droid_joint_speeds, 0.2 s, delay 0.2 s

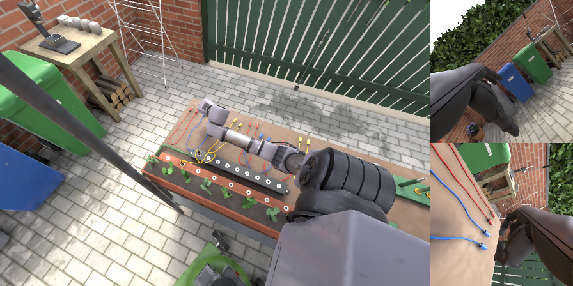R joints 0 32 90 -8 -51 10, 493 -576 75, 4 -56 -83, 99 -8 11, 5, tips 16 32 108, 22 60 109, 5 43 74, -11 40 66, -27 38 59. L joints -30 24 129 1 -27 15, 416 322 138, 55 1 -83, -82 16 -54, 96, tips 15 12 123, 26 -105 124, 5 -106 125, -16 -106 122, -40 -102 103. Torso joints 526. Base. Head -63 60. Camera 190 -59 782, 23 -44 -87, -89 -45 0

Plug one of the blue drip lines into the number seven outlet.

[0.02, -0.02, -0.15, -0.08, 0.13, 0.07, 0.95, 0.000, 0.000, 0.000, 0.000, 0.000, 0.000, 0.000, 0.000, 0.000, 0.000, 0.000, 0.000, 0.000, 0.000, 0.000, -0.01, 0.00, 0.00, -0.01, 0.00, 0.01, 0.00, 0.000, 0.000, 0.000, 0.000, 0.000, 0.000, 0.000, 0.000, 0.000, 0.000, 0.000, 0.000, 0.000, 0.000, 0.000, 0.000, 0.000, 0.000, 0.00, 0.00, 0.00]
